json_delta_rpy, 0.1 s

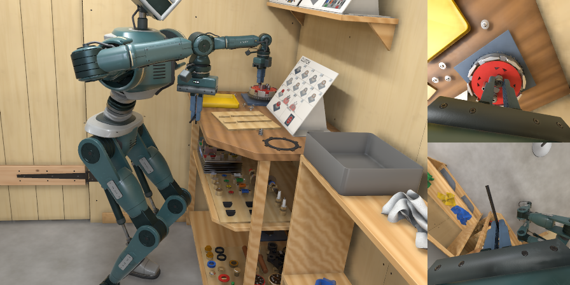R 382 -356 1027, 0 0 -100, -99 -13 0, 4. L 381 664 945, 0 0 -100, 36 93 0, 18. Base. Camera 758 -1472 1388, -25 90 -35, 95 30 7

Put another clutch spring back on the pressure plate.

{"right": {"grip": 0.00}, "left": {"position": {"x": 0.2, "y": 0.1, "z": -3.6}, "grip": 0.00}}
